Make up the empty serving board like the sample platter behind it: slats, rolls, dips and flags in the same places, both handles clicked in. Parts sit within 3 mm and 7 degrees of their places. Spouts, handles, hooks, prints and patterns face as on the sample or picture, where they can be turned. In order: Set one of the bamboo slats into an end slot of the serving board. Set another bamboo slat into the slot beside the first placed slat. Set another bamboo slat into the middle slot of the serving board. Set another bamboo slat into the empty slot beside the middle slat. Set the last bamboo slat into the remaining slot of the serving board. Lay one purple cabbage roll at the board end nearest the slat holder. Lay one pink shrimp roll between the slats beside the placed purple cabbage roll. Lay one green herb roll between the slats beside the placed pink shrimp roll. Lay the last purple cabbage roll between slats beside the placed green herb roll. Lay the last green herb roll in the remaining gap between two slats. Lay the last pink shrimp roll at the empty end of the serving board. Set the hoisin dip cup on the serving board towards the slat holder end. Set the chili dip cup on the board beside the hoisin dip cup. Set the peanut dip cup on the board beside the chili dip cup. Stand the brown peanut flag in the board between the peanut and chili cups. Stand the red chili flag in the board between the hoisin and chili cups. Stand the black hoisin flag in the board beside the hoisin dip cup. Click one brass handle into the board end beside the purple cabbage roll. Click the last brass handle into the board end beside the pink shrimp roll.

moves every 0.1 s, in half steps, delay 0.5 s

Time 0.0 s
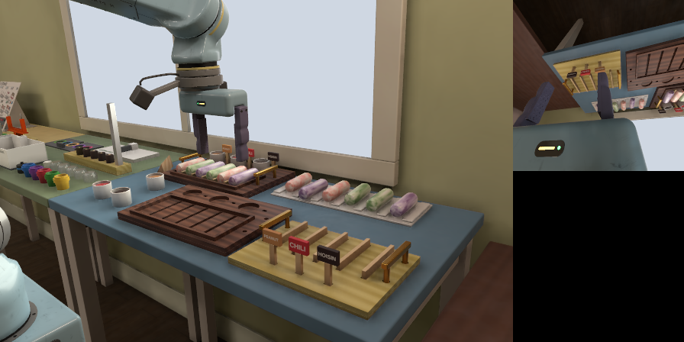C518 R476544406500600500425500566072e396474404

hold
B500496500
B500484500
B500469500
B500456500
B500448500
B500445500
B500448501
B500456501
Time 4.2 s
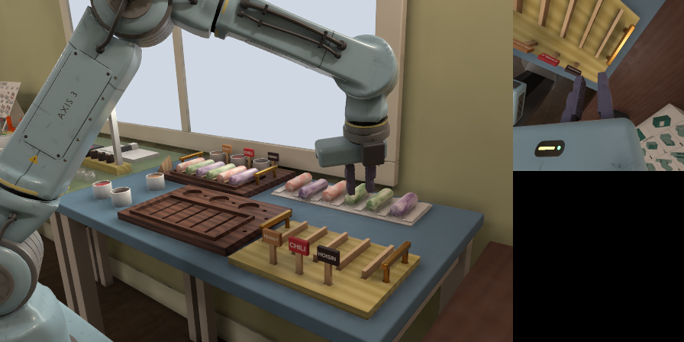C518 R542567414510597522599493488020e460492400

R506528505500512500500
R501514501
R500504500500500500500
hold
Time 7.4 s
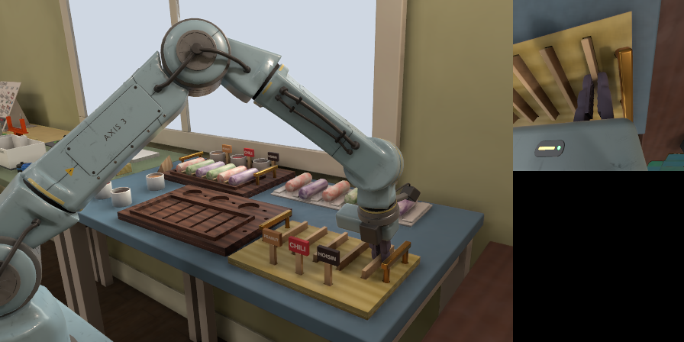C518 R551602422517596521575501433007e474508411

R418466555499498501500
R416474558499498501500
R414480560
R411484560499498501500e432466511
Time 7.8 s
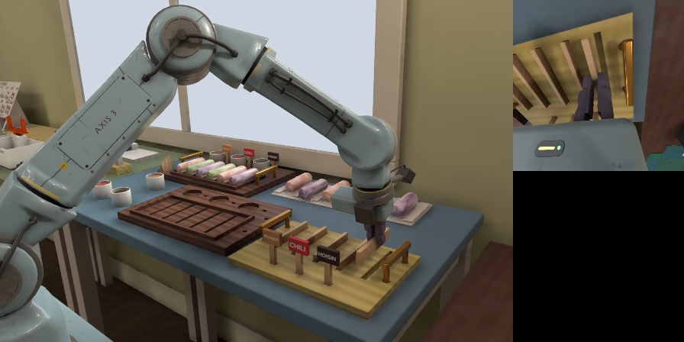C518 R548593424517596521575501434007e468503412

R413488558e437472509
R413490561497498503500e437476512
R413494561
R412498562499498501500
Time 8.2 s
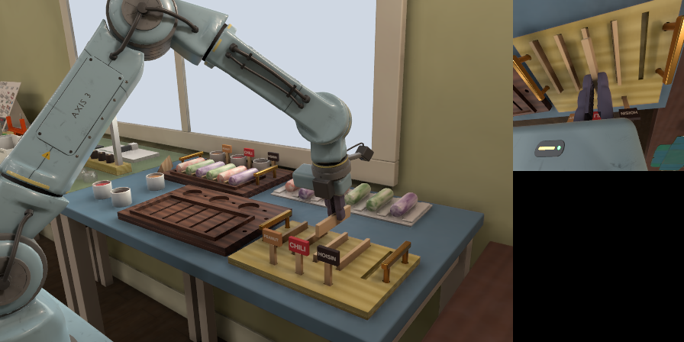C518 R530585436516597520576501435007e453493416

R410502561499496501500
R411508560
R416512558499498501500
R420518556499498501500
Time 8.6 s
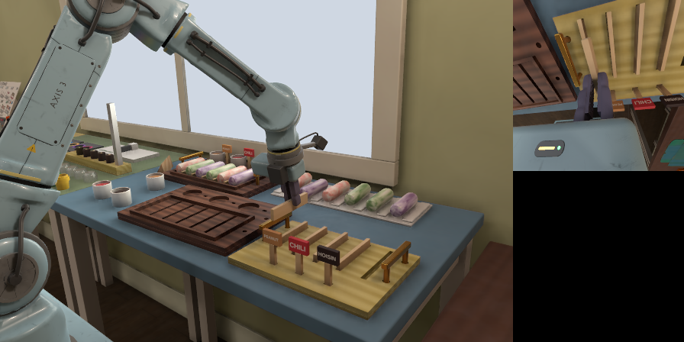C518 R508582450514597518577501436007e435485420

R434526548
R453530533499498501500
R475528518
R488522507500500500500
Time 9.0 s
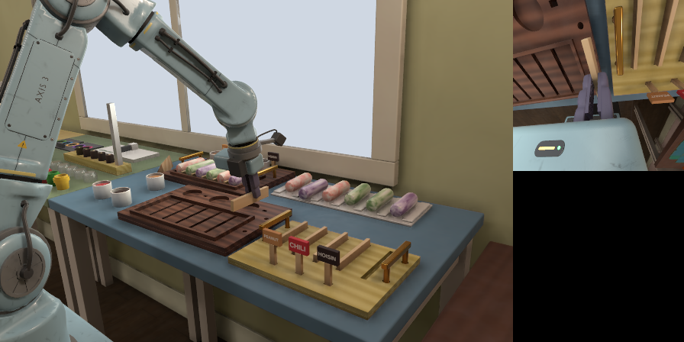C518 R488583463513598517578500437007e423483423

hold
hold
hold
R500510500
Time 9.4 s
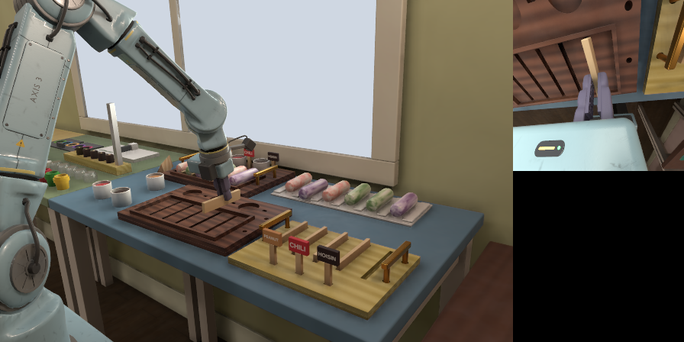C518 R475589472512598516579500439007e419485428

R497520500500502500500
R497522500
R499518499
R501518499
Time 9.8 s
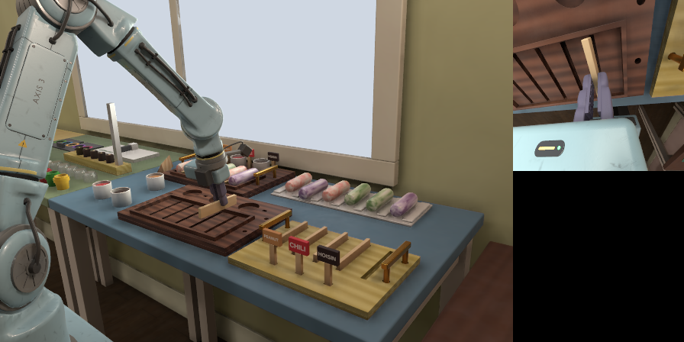C518 R474591472513598516579500438007e419485428

R500520500
R499520499
R499514499
R501510501
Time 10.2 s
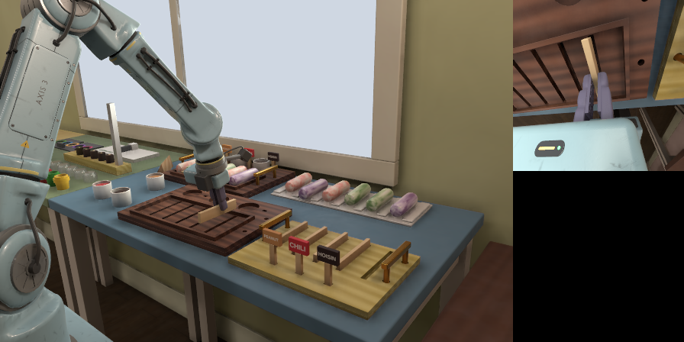C518 R473594473513598516578500438007e420487430

R502508504
R501508501503500497500
R500508500505500494500
R499508499507500496500
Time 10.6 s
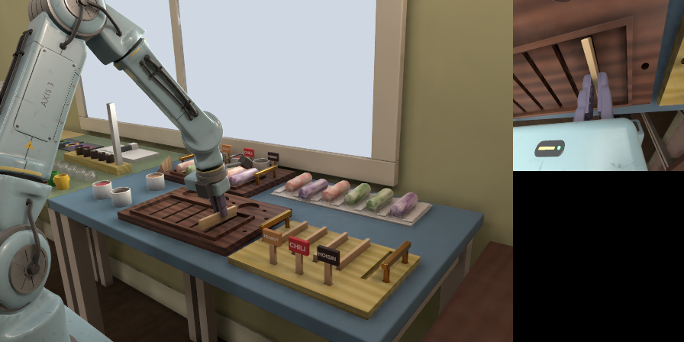C518 R473599472513598516578500438007e422488432

R499506499
R499504499501500499500
hold
R500500500
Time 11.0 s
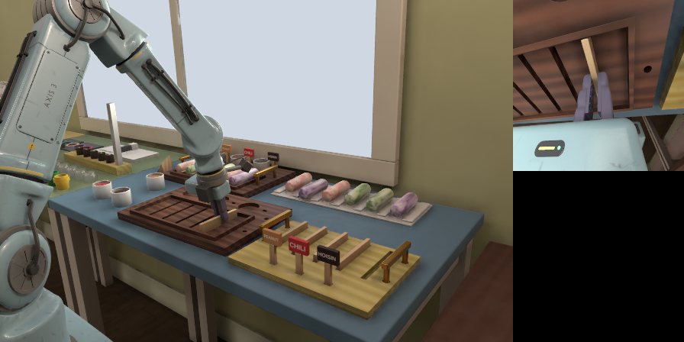C518 R474600473514598517578500438007e423489433

hold
R500500500
hold
hold
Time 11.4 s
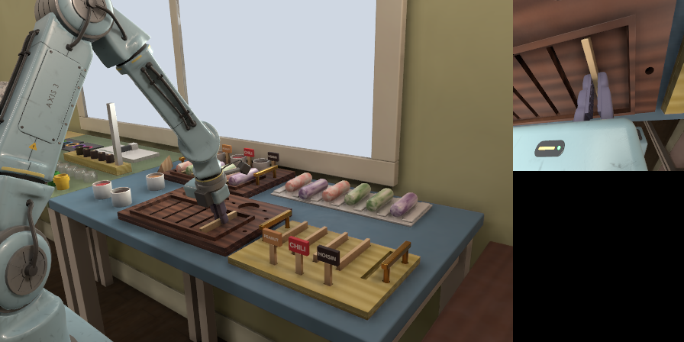C518 R473602472516597520578500438007e424488432

hold
R500500500500500500513
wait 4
R501486499
R503470497
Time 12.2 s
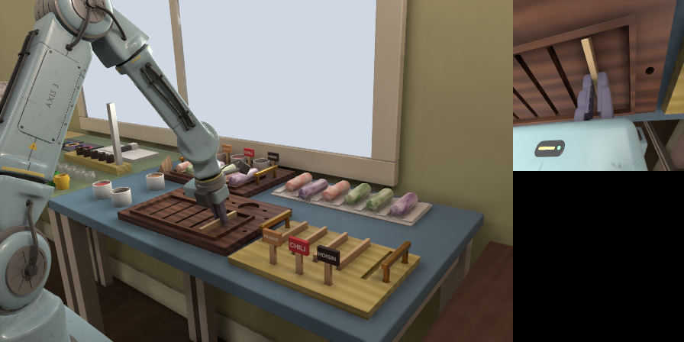C518 R473602472516597520578500438009e424489432

R515460490
R532462481500502500500
R557466466
R575472452
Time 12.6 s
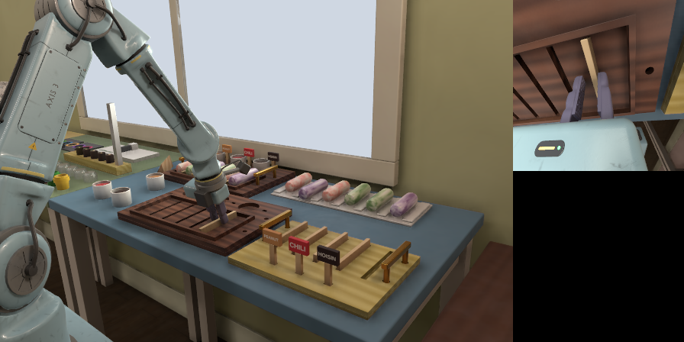C518 R473602472516597520578500438020e423488431

R589480443501502501500
R591486440
R593490439500502500500
R593494439
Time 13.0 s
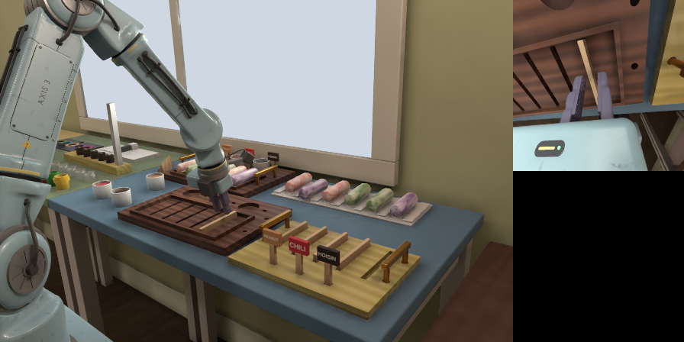C518 R478593469516597520578500437020e424485426

R591498440500504500500
R594500440
R596504439e567526478
R593510439500502500500e571530476
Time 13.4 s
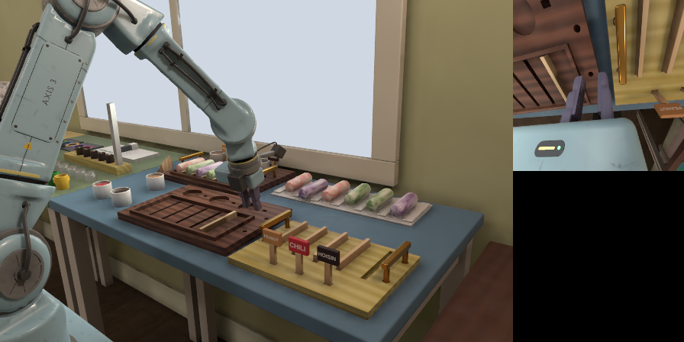C518 R496589459516597521577501437020e432486422

R590518442
R582526448500502500500
R564534458
R542540473
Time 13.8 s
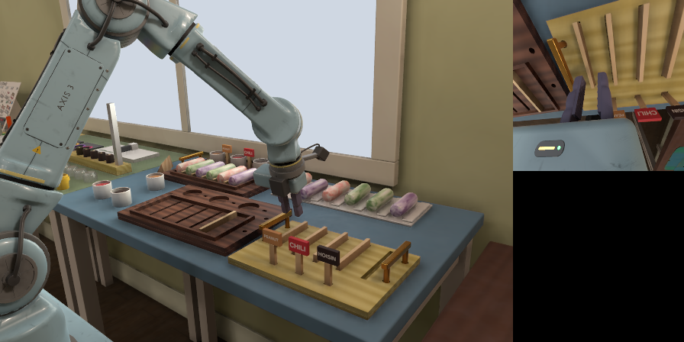C518 R517588446516597521576501435020e445490419

R519538488
R504530498
R496522504
R496520504
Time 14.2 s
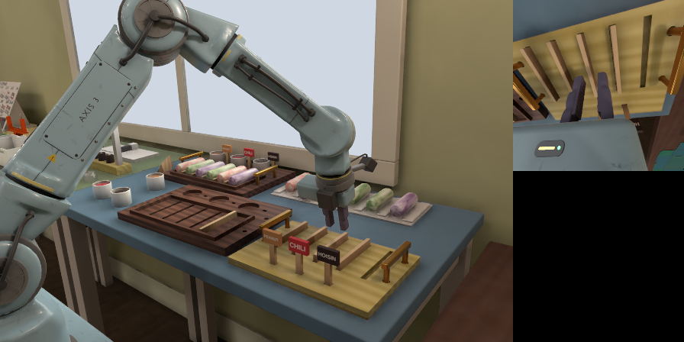C518 R538593432516597520575502434020e464500414

R497512503
hold
hold
hold
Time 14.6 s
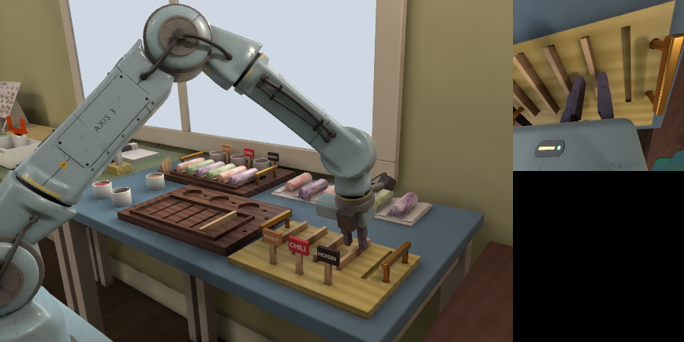C518 R542600430516597521575502434020e468503414

R500500500500500500480
hold
hold
hold
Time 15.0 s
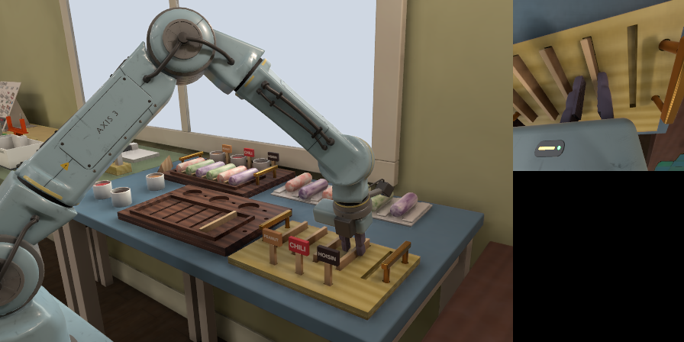C518 R542603430516596521575501434020e468504415

hold
hold
hold
R500486500
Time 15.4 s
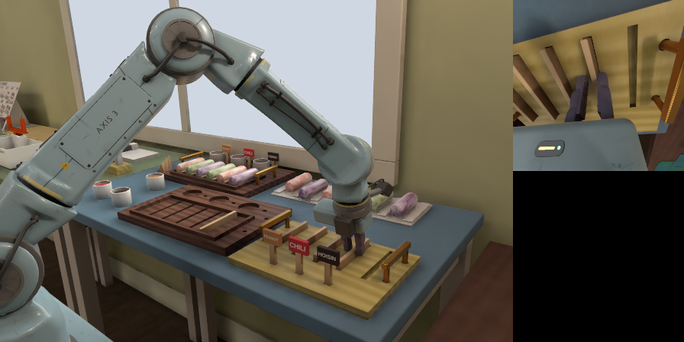C518 R542603430516596521575501434008e468504415

R500470500
R489460506
R474460516
R453462533
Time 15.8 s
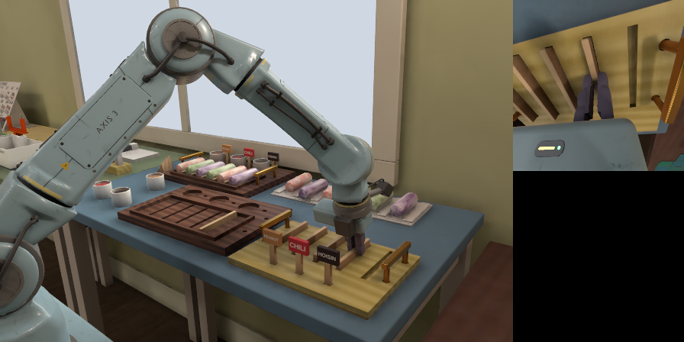C518 R542603430516596521575501434007e468504415

R432464546
R418472555499498501500
R416478555
R414484557499498501500
